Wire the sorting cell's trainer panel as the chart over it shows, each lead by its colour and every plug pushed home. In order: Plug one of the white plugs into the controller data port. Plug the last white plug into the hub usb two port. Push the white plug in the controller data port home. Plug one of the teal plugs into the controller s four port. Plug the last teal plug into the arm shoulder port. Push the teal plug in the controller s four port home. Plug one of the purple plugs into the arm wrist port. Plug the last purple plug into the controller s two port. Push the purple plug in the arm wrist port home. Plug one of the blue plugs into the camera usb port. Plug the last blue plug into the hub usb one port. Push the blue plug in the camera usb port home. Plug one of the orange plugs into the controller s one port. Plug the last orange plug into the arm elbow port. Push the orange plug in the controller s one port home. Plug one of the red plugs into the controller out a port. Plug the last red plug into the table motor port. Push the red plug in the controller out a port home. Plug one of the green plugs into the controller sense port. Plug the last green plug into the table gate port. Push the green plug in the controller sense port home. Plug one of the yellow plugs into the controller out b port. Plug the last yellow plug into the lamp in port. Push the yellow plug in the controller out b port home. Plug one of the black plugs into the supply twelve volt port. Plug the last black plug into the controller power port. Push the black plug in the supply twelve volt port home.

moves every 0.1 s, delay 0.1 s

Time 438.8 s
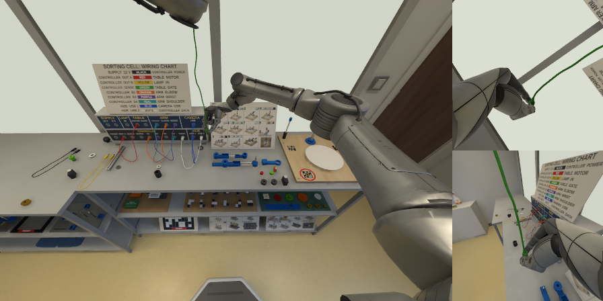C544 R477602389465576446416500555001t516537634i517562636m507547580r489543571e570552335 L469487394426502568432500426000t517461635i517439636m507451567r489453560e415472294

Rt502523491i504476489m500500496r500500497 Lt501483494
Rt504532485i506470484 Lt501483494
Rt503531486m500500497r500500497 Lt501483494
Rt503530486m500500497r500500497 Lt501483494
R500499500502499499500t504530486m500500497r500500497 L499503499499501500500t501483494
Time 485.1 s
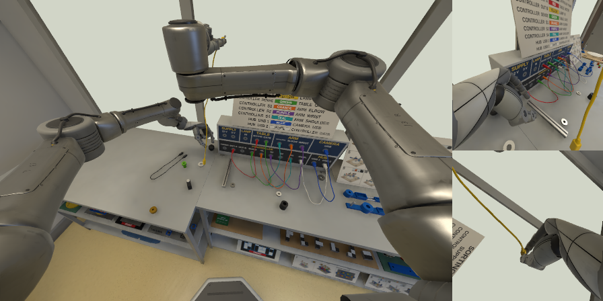C544 R494516394568502574426499568000t517540635i518561636m507548568r489546560e563527334 L478627396547577456432500427018t515473634i517426635m507453580r489457571e403561325

R505489502502501499500 L506497499
R502495500t506527488i505472487
Rt506519493i503480492m500501499r500501500
Rt506517494i503482493
Rt506518494i503483494
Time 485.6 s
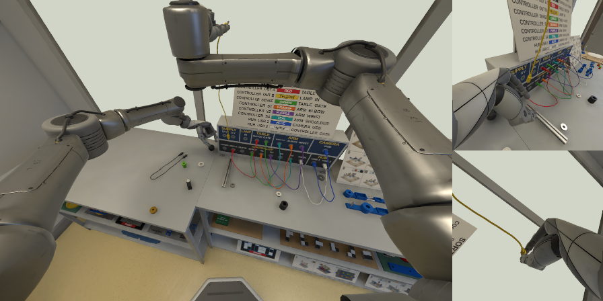C544 R495512396569500573427499569000t517540635i517561636m507549568r489547560e563526333 L480626397547577456432500427018t515473634i517426635m507453580r489457571e403561325

Rt506517494i503482493
R502500498t506517494m500499501 L501498498
R502500497t506517494
Rt506517494 L501498498
Rt506517494
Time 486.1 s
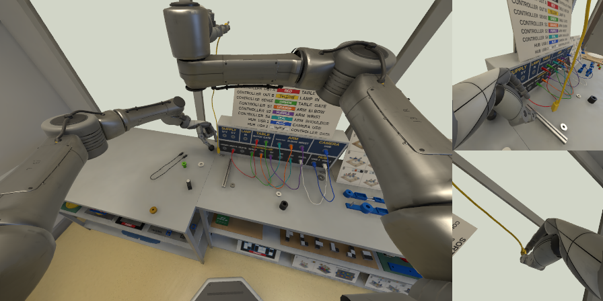C544 R495513395568499573427499568000t517540635i517561636m507549568r489547560e563526333 L480626396547577456432500427018t515473634i517426635m507453580r489457571e403560325

Rt506517494
Rt506517494
Rt506517494
Rt506517494
R501497499t506517494 L501496498
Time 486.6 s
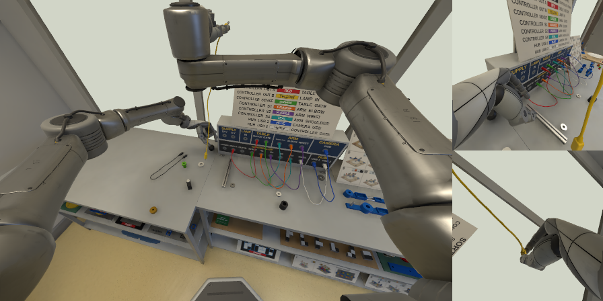C544 R495513395568500573427499568000t517540635i517561636m507548568r489547560e563526333 L480626396547577456432500427018t515473634i517426635m507453580r489457571e403560325

R501493499t506517494 L501493498
R501487498t506517494 L501487499
R502481498t506517494 L501481498
R502477498t506517494 L501476498
R501474497t506517494 L501474498e502485502
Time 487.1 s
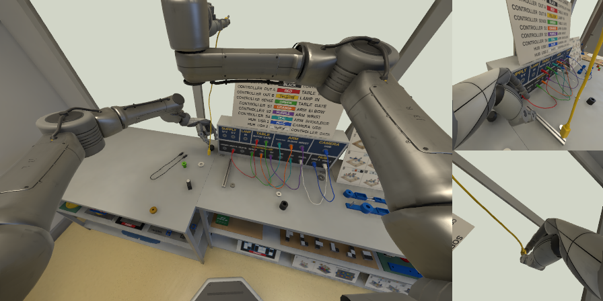C544 R495508395569500573427499569000t517540635i517561636m507548568r489547560e563524333 L480621396547577457432500427018t515473634i517426635m507453580r489457571e402558325

R501474497t506517494 L501474499
R501475498t506517494 L500474499
R502478499t506517494 L501480499
R501482499t506517494 L501484499
R502488498t506517494 L501491499
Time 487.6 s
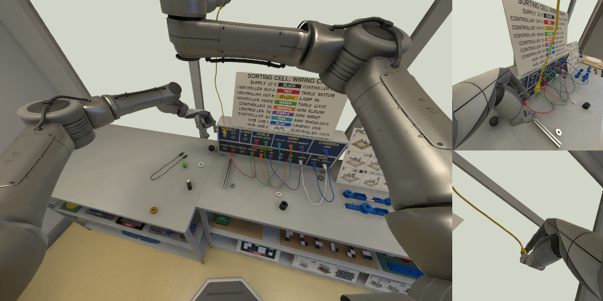C544 R496496395569500573427499569000t517540635i517561636m507548568r489547560e561517331 L480609397547577457432500427018t515473634i517426635m507453580r489457571e400550325

R501493498t506517494 L500496499499500499500
Rt506517494
Rt506517494 L501500498
Rt506517494
Rt506517494
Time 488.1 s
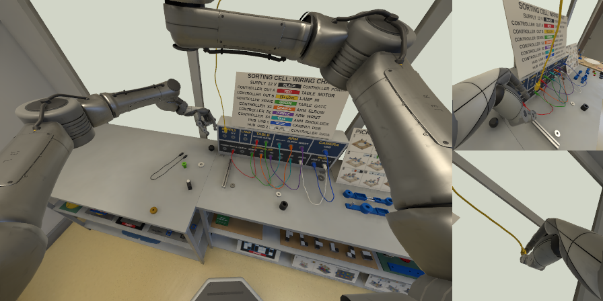C544 R495493395568500573427499568000t517540635i517561636m507548568r489547560e561516331 L480608397547576456432500427018t515473634i517426635m507453580r489457571e400550325

Rt506517494
Rt506517494
Rt506517494
Rt506517494
Rt506517494
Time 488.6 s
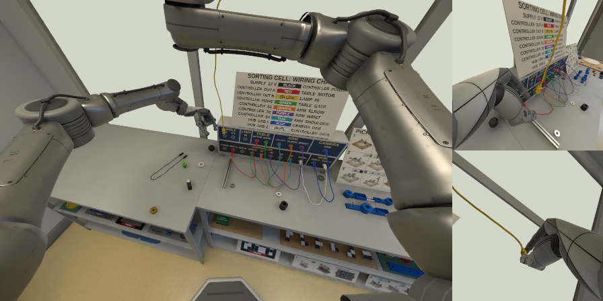C544 R495493395568499573427499568000t517540635i517561636m507548568r489547560e561516331 L480608397547576456432500427018t515473634i517426635m507453580r489457571e400550325

Rt506517494
Rt506517494
Rt506517494
Rt506517494
Rt506517494
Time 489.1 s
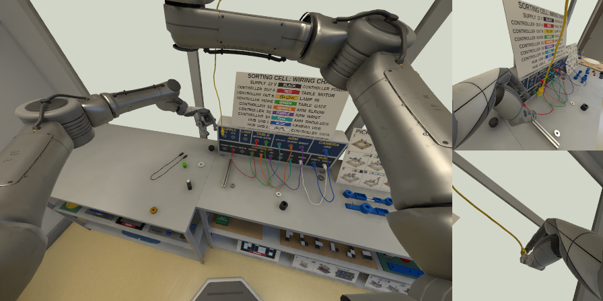C544 R495493395568500573427499568000t517540635i517561636m507548568r489547560e561516331 L480608397547576456432500427018t515473634i517426635m507453580r489457571e400550325

Rt506517494
Rt506517494
Rt506517494
Rt506517494
Rt506517494
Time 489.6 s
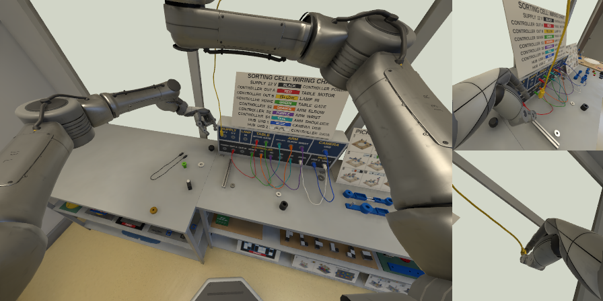C544 R495493395568500573427499568000t517540635i517561636m507548568r489547560e561516331 L480608397547576456432500427018t515473634i517426635m507453580r489457571e400550325

Rt506517494
Rt506517494
Rt506517494
Rt506517494
Rt506517494
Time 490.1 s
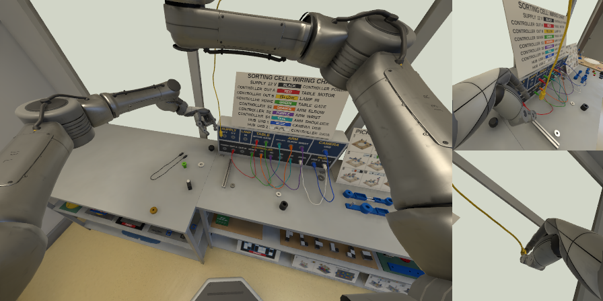C544 R495493395568500573427499568000t517540635i517561636m507548568r489547560e561516331 L480608397547576456432500427018t515473634i517426635m507453580r489457571e400550325

Rt506517494
Rt506517494 L504499497500502501500
Rt506517494 L508499496500506501500
Rt506517494 L513499494501510500500
Rt506517494 L518499492501513500500
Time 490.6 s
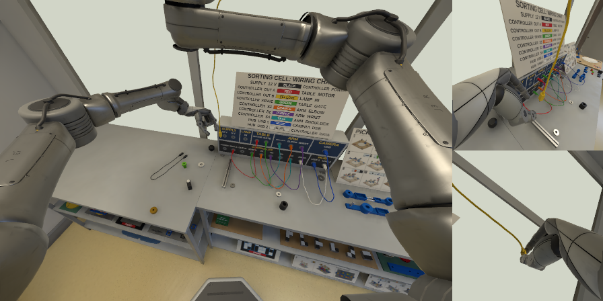C544 R495493395568499573427499568000t517540635i517561636m507548568r489547560e561516331 L481608396545576454429499429018t515473634i517426635m507453580r489457571e402551326

Rt506517494 L518499493500513500500
Rt506517494 L515499494500510500500
Rt506517494 L508499495500506501500
Rt506517494
Rt506517494
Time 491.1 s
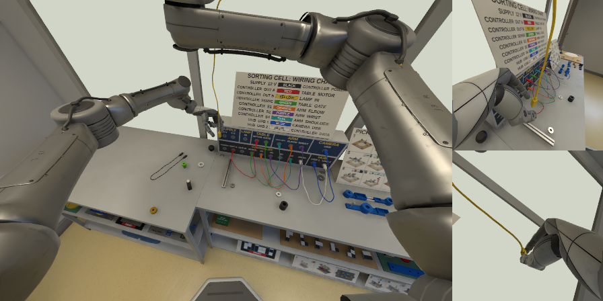C544 R495493395568500573427499568000t517540635i517561636m507548568r489547560e561516331 L487608393535577447417499444018t515473634i517426635m507453580r489457571e412554329

Rt506517494 L501499498
Rt506517494
Rt506517494
Rt506517494
Rt506517494
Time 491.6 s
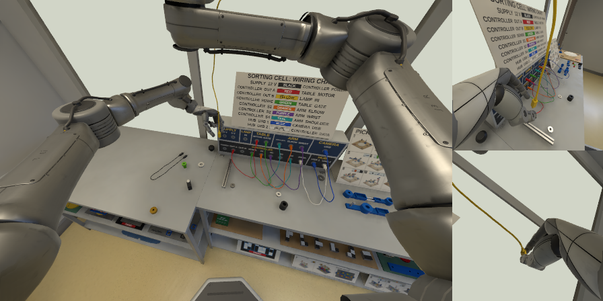C544 R495493395568500573427499568000t517540635i517561636m507548568r489547560e561516331 L487608393535577447417499444018t515473634i517426635m507453580r489457571e412554329

R501499498t506517494
Rt506517494
Rt506517494
Rt506517494
Rt506517494
Rt506517494 Lt500499500
Rt506517494 L502499495500498500500t501495500i500504500
Rt506517494 L503499491500495499500
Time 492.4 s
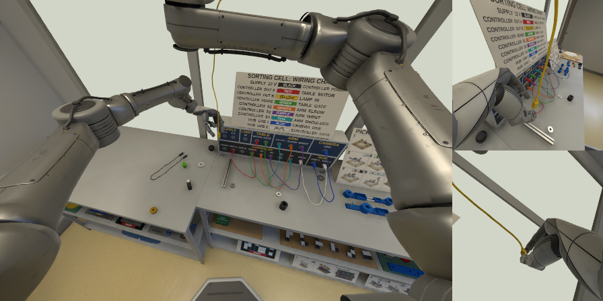C544 R495493395568500573427499568000t517540635i517561636m507548568r489547560e561516331 L488608393536577447418499443016t515471634i517426635m507453580r489457571e411553329

Rt506517494 L502499489501494499500t501495500i500504500e485496496
Rt506517494e500500499 L501499490500495499500t501496500i500504500
Rt506517494 Lt501496500i500504500
Rt506517494 L501498498500499500500t501496500i500504500
Rt506517494 Lt501496500i500505500
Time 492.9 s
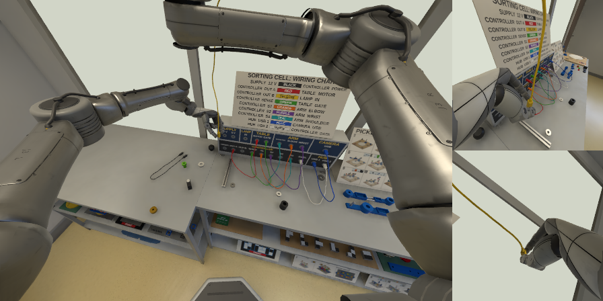C544 R496492395569499573427499569000t517540635i517561636m507548568r489547560e561515331 L488607390540576449422500438006t516465634i517432635m507453580r489457571e405550327

Rt506517494 Lt500496500i500505500
Rt506517494 Lt500496500i500505500
Rt506517494 Lt501496500i501505500
Rt506517494 Lt501491497i502509497m500500499r500500499
Rt506517494 Lt502479492i504521491m500500497r500500497
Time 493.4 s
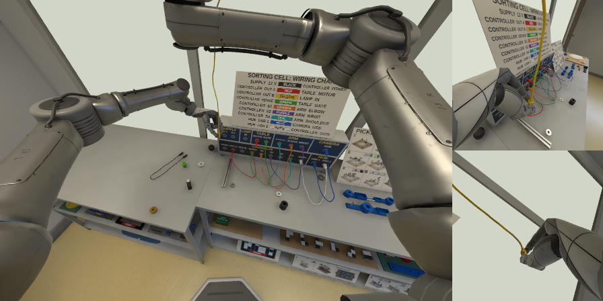C544 R495493395568500573427499568000t517540635i517561636m507548568r489547560e561515330 L488607390540576450422500438000t517461635i517437636m507453580r489457571e405550327

Rt506517494 L501499498t504469485i506531484m500500496
Rt506517494 Lt503469485i505531484r500500497
Rt506517494 Lt504468485i506532484m500500497r500500497
Rt506517494 Lt503469485m500500497r500500497
Rt506517494 Lt504469485m500500497r500500497
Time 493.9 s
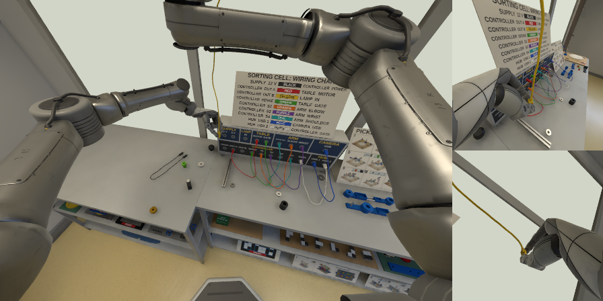C544 R495493395568500573427499568000t517540635i517561636m507548568r489547560e561515330 L488607390540576450422500438000t517459634i517439635m507453575r489457566e405550327

R502502498499499500500t506517494 L500498499502501500500t504469485m500500497r500499497
R503508499499498501500t506517494 L499496500504502501500t504469485m500500497r500499497
R505518500497497502500t506517494 L497494502507504502500t504469485m500500497r500499497
R507529500496496503500t506517494 L495492504511506503500t504469485m500500497
R509537501494496503500t506517494 L493491505514507504500t504469485m500500497r500499498
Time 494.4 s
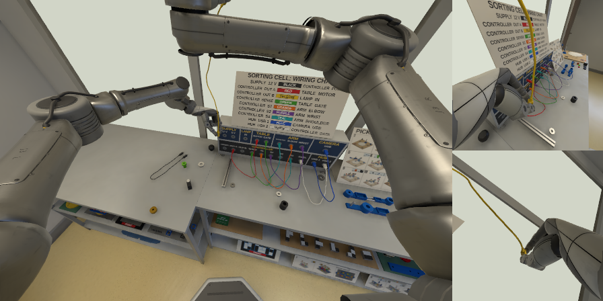C544 R496498396566503575425500566000t517540635i517561636m507548568r489547560e563517331 L487606391537581454419503441000t517459634i517438635m507452571r489455562e405550327

R510541501493495503500t506517494e520525504 L493489505515508505500t504469485m500499497
R509542501493494504500t506517494e521526503 L492489505516508505500t504469485i507532483r500498499
R510543501494494504500t506519493i503480492r500499501e522528502 L491489506517509505500t504469485
R510543501493494504500t506517494i503482493 L491489505517509504500t503469485
R510544501493494504500t506517494 L491489505516509504500t503469485
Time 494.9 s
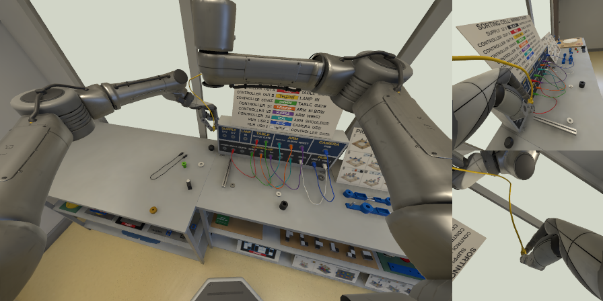C544 R500521397558515580419502558000t517540635i517561636m507548568r489547560e574530333 L482602396524593474411511456000t517459634i517438635m507451568r489453560e402545326

R509543501493494504500t506517494 L490490505516508504500t503469485
R509543502493495503500t506517494 L491490505517508505500t503469485e496492498
R509543502493494503500t506517494 L491490505517509505500t503469485e497491498
R509543501493494504500t506517494 L491490505516509505500t503469485
R510543500493494504500t506519493i503480493e521526493 L490490504516509504500t503469485
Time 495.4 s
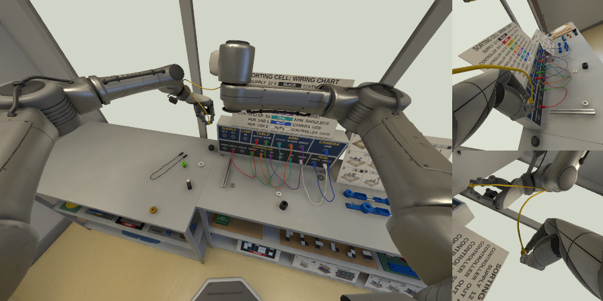C544 R504544398547529583413503549000t517540635i517561636m507548568r489546560e584545332 L477597400515599500404514475000t517459634i517439635m507451568r489453560e398540323

R509543498493494504500t506517494i503482494e520525492 L490490501516509504500t503469485
R509543496493494504500t506517494i503482493e522524490 L490491499516508504500t503469485
R509544495493494504500t506517494e521525489 L490491498517508505500t503469485
R510543495493494503500t506519493i504480492e520527488 L491491498517509505500t503469485
R509543494493494503500t506517494i503482493e517527488 L491491497516509504500t503469485
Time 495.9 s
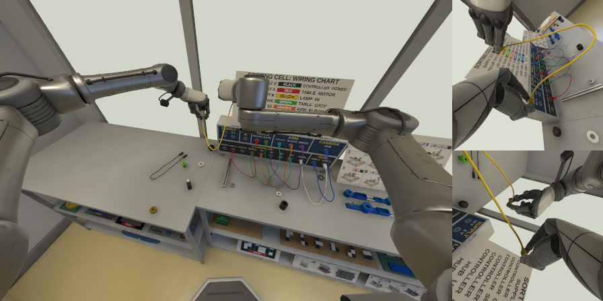C544 R509570397535543583407502538000t517540635i517561636m507548568r489546560e598561326 L471592403509595530401510496000t517459634i517439635m507451568r489453560e389537319

R510544494493494504500t506517494e519525486 L490492497516509504500t503469485
R510544495493494504500t506517494i502481493 L490492498516509504500t503469485
R509544495493494504500t506519493i503480492 L490492498516508504500t503469485
R509543495493494504500t506517494i503482493 L490492498516508504500t503469485
R509543494494494504500t506517494 L490492497517509505500t503469485
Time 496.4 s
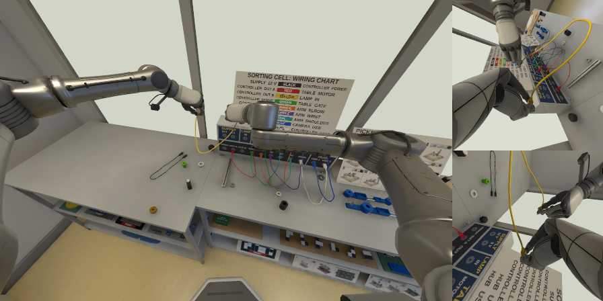C544 R512592395524554580404500529000t517540634i517562636m507548568r489546560e605571320 L466588403509585553401503512000t517459634i517439635m507451568r489453560e383536314

R510544494494494503500t506517494 L489492498517509505500t503469485
R509545495494494503500t506517494 L490497498515508504500t503469485
R508545497494495503500t506517494 L492506499513507503500t503469485
R506548499496496503500t506517494 L494519500510505502500t503469485e496513499
R503551501t506517494 L497534501506503501500t503469485e500516502
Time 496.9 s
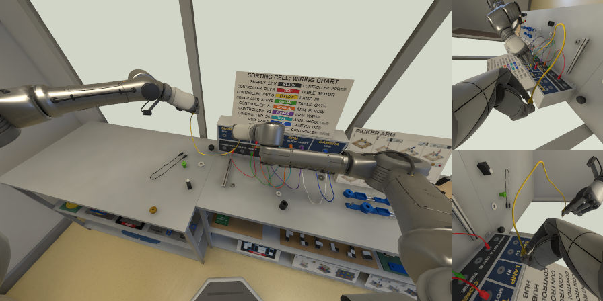C544 R516616393513564576402497519000t517540635i517562636m507548568r489546560e611582312 L461588404512568572404491525000t517459634i517439635m507451568r489453560e376538309

R501553501499499500500t506519493i503480492 L500544502t503469485
R501554502t506519493 L500552502t503469485
R501551504t506517494i503482493 L500550502t503469485
R501548505t506520493i504478492 L501545501t503469485
R502539509t507524491i505475490 L501533500t503469485
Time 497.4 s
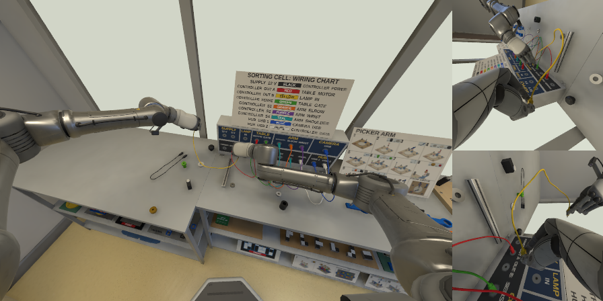C544 R517646395512565575402497518000t517540635i517562636m507548568r489546560e606602304 L460614406513566574404490526000t517459634i517439635m507451568r489453560e377552311

R503530513t507527489i506472488 L501521499501500501500t503469485e506511504
R504521517t507530487i506469485 L501509499t503469485
R505516518t507533485i507466483 Lt503469485
R504511515t508534483i508465481 Lt503469486
R503507511 L500499498t503469486
